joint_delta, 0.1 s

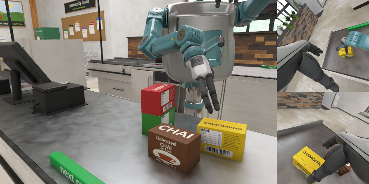R joints 59 14 -40 59 26 -62 57, 683 -160 146, 14 35 -93, 92 -39 -1, 96, tips 15 -10 123, 21 100 126, 4 105 125. L joints 112 1 -75 81 -109 101 -105, 469 -56 439, 0 0 -100, -100 0 0, 96, tips 15 12 123, 21 -106 124, 4 -106 125. Torso joints 457. Camera 1228 -390 317, -97 3 -25, 4 100 -3

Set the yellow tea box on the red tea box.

R503453495440423523596500t500500500i500503499m500500500
